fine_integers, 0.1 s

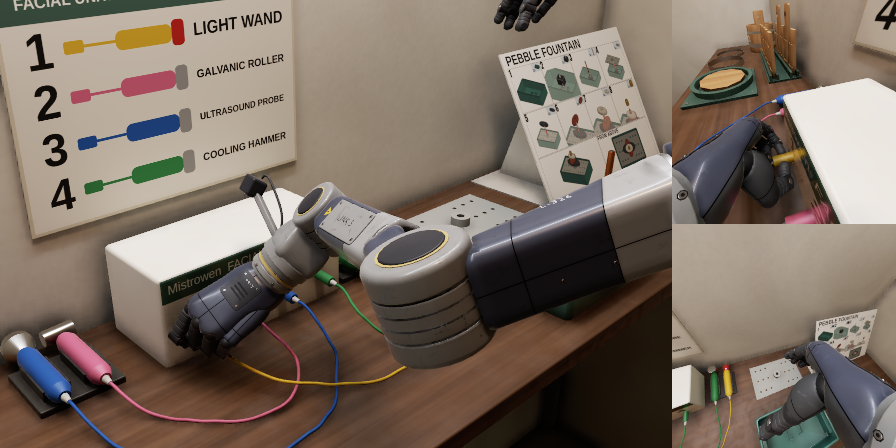R 554 -73 386, 19 37 -91, 74 -66 -12, 96, tips 15 -12 123, 21 106 124, 4 106 125, -13 107 122, -28 104 102. L 643 413 35, 53 2 -85, 5 -100 0, 2, tips 16 -35 106, 18 -58 108, 6 -45 63, -10 -43 56, -22 -42 51. Base. Camera -76 836 572, 67 -61 -42, -67 -74 0
55403,-7321,38593,-25930,-11240,-4787,9600,1492,-1204,12306,2112,10564,12424,394,10632,12532,-1256,10668,12163,-2816,10435,10223,64305,41282,3496,-30096,-789,-8583,203,1642,-3460,10626,1836,-5787,10766,639,-4538,6254,-1010,-4306,5584,-2204,-4201,5072,0,0,0

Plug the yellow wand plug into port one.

55459,-7304,38560,-25931,-11240,-4775,9600,1492,-1200,12307,2112,10562,12425,393,10631,12533,-1256,10666,12164,-2816,10434,10224,64156,41242,3381,-30135,-771,-8595,0,2091,-5665,9220,2332,-3702,9280,642,-4459,6305,-1021,-4324,5568,-2166,-4202,5064,2,4,-2
